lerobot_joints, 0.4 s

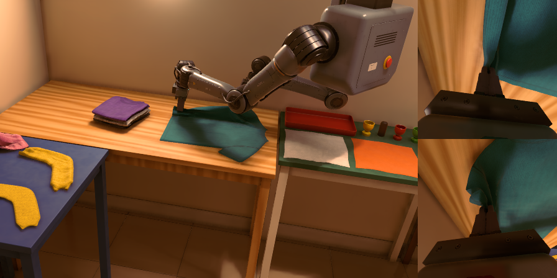R joints 19 -1 -51 100 36 -98 -30, 458 44 894, 29 10 -95, -70 70 -14, 6. L joints 36 2 7 61 -34 -84 70, 658 244 845, 21 -8 -97, -66 73 -20, 4. Torso joints 453. Base. Camera -715 1319 1628, 65 -60 -47, -65 -76 7
{"right_j1.pos": 19.1, "right_j2.pos": -0.5, "right_j3.pos": -51.4, "right_j4.pos": 99.6, "right_j5.pos": 36.3, "right_j6.pos": -98.4, "right_j7.pos": -30.0, "right_grip.pos": 6, "left_j1.pos": 35.5, "left_j2.pos": 2.1, "left_j3.pos": 6.8, "left_j4.pos": 61.0, "left_j5.pos": -34.1, "left_j6.pos": -83.6, "left_j7.pos": 70.1, "left_grip.pos": 4, "t1.pos": 453.3, "forward.pos": 0.0, "left.pos": 0.0, "turn_left.pos": 0.0}

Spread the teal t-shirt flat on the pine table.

{"right_j1.pos": 28.2, "right_j2.pos": 1.3, "right_j3.pos": -72.7, "right_j4.pos": 98.2, "right_j5.pos": 43.5, "right_j6.pos": -99.8, "right_j7.pos": -5.0, "right_grip.pos": 1, "left_j1.pos": 31.3, "left_j2.pos": 0.3, "left_j3.pos": 15.1, "left_j4.pos": 67.3, "left_j5.pos": -38.6, "left_j6.pos": -82.9, "left_j7.pos": 67.9, "left_grip.pos": 2, "t1.pos": 453.3, "forward.pos": -0.1, "left.pos": 0.0, "turn_left.pos": 0.0}
